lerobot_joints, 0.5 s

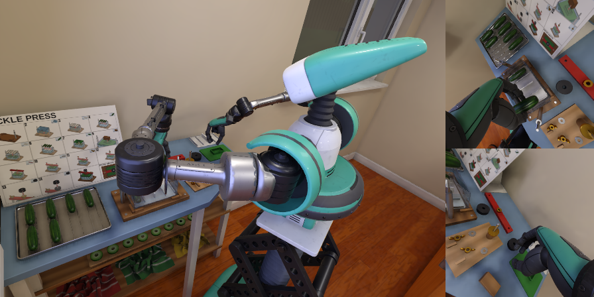R joints 97 61 -101 129 -128 65 -113, 448 -138 153, 0 0 -100, 98 18 0, 18, tips 15 30 125, 24 63 125, 6 63 126, -10 40 66, -21 39 60. L joints 96 47 -90 103 86 -94 127, 472 147 176, -16 -48 -86, -27 -82 51, 22, tips 14 -28 124, 24 -64 126, 7 -65 126, -10 -43 56, -22 -42 51. Torso joints 289. Base. Camera -96 680 718, 44 -73 -52, -80 -59 15
{"right_j1.pos": 97.4, "right_j2.pos": 60.9, "right_j3.pos": -101.0, "right_j4.pos": 129.0, "right_j5.pos": -128.3, "right_j6.pos": 65.0, "right_j7.pos": -112.5, "right_grip.pos": 19, "right_thumb_x.pos": 14.8, "right_thumb_y.pos": 30.4, "right_thumb_z.pos": 124.6, "right_index_x.pos": 23.9, "right_index_y.pos": 63.2, "right_index_z.pos": 125.2, "right_middle_x.pos": 6.0, "right_middle_y.pos": 63.0, "right_middle_z.pos": 125.5, "right_ring_x.pos": -9.9, "right_ring_y.pos": 40.2, "right_ring_z.pos": 65.9, "right_little_x.pos": -21.1, "right_little_y.pos": 38.7, "right_little_z.pos": 59.9, "left_j1.pos": 95.9, "left_j2.pos": 47.3, "left_j3.pos": -90.5, "left_j4.pos": 103.1, "left_j5.pos": 86.2, "left_j6.pos": -94.3, "left_j7.pos": 127.3, "left_grip.pos": 23, "left_thumb_x.pos": 14.1, "left_thumb_y.pos": -27.7, "left_thumb_z.pos": 124.0, "left_index_x.pos": 24.4, "left_index_y.pos": -64.2, "left_index_z.pos": 125.6, "left_middle_x.pos": 6.6, "left_middle_y.pos": -65.2, "left_middle_z.pos": 125.6, "left_ring_x.pos": -10.0, "left_ring_y.pos": -42.9, "left_ring_z.pos": 56.1, "left_little_x.pos": -22.0, "left_little_y.pos": -42.2, "left_little_z.pos": 50.9, "t1.pos": 289.3, "forward.pos": 0.0, "left.pos": 0.0, "turn_left.pos": 0.0}

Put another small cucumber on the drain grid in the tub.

{"right_j1.pos": 97.7, "right_j2.pos": 61.0, "right_j3.pos": -100.8, "right_j4.pos": 129.2, "right_j5.pos": -128.0, "right_j6.pos": 65.3, "right_j7.pos": -112.6, "right_grip.pos": 19, "right_thumb_x.pos": 14.8, "right_thumb_y.pos": 29.8, "right_thumb_z.pos": 124.6, "right_index_x.pos": 24.0, "right_index_y.pos": 63.2, "right_index_z.pos": 125.2, "right_middle_x.pos": 6.0, "right_middle_y.pos": 63.6, "right_middle_z.pos": 125.5, "right_ring_x.pos": -9.9, "right_ring_y.pos": 40.3, "right_ring_z.pos": 65.7, "right_little_x.pos": -20.8, "right_little_y.pos": 38.6, "right_little_z.pos": 60.0, "left_j1.pos": 88.9, "left_j2.pos": 46.4, "left_j3.pos": -95.5, "left_j4.pos": 101.8, "left_j5.pos": 79.3, "left_j6.pos": -85.3, "left_j7.pos": 128.4, "left_grip.pos": 8, "left_thumb_x.pos": 17.1, "left_thumb_y.pos": -38.7, "left_thumb_z.pos": 122.0, "left_index_x.pos": 22.6, "left_index_y.pos": -58.6, "left_index_z.pos": 124.6, "left_middle_x.pos": 6.0, "left_middle_y.pos": -60.0, "left_middle_z.pos": 123.5, "left_ring_x.pos": -10.1, "left_ring_y.pos": -43.1, "left_ring_z.pos": 56.1, "left_little_x.pos": -21.6, "left_little_y.pos": -42.3, "left_little_z.pos": 50.8, "t1.pos": 287.1, "forward.pos": 0.1, "left.pos": 0.0, "turn_left.pos": 0.0}
